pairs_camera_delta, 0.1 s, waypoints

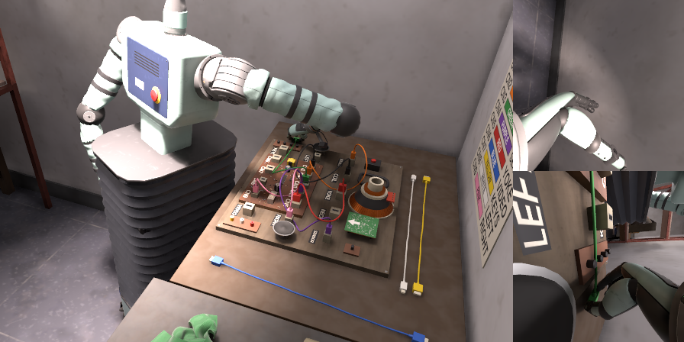R 149 -118 1597, 6 33 94, -99 -12 11, 8, tips 13 25 104, 13 55 105, 5 36 61. L -437 -34 1730, 72 -61 34, 23 -25 -94, 81, tips 13 10 103, 18 -89 104, 3 -90 105. Base. Camera 1613, 4 -82 -56

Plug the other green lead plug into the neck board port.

R: position x=+0 y=-8 z=-6 rotation rx=+0.3 ry=+0.1 rz=+0.3 grip=-8 thumb thumb_x=+1 thumb_y=+14 thumb_z=-4 index index_x=+2 index_y=-13 index_z=-4 middle middle_x=+0 middle_y=+0 middle_z=-5 | L: position x=+0 y=+0 z=+0 rotation rx=+0.1 ry=+0.1 rz=-0.1 thumb thumb_x=+0 thumb_y=+0 thumb_z=+0 index index_x=+0 index_y=+0 index_z=+0 middle middle_x=+0 middle_y=+0 middle_z=+0 | base forward=+0 left=+0 turn_left=+0.0
